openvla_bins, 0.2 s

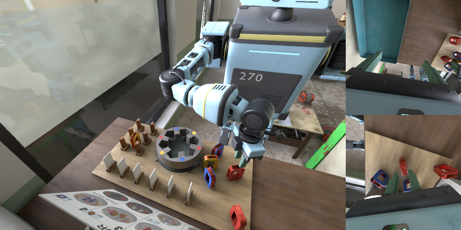R 240 160 564, 4 77 63, 12 62 -77, 27. L 568 106 215, 5 78 63, -92 -21 33, 110. Base. Camera 1474, -5 -78 -63

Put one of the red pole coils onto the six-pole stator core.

128 135 134 128 128 128 63 128 128 128 128 128 128 255 128 128 128
